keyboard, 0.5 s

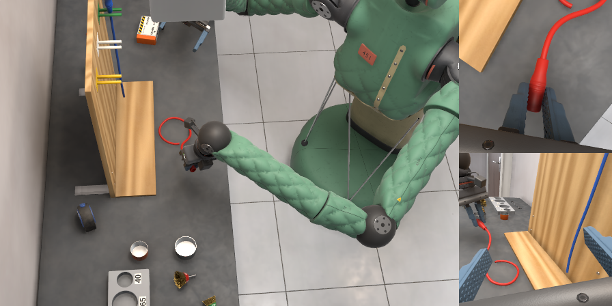R -88 1582 1337, -39 7 -92, -86 -38 34, 110. L -40 1715 969, -30 95 12, 89 23 40, 18. Camera 1807, 4 86 51, 100 -4 0

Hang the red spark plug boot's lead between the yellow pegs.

L> a13 r64 s5 k15 e13 j6 x18
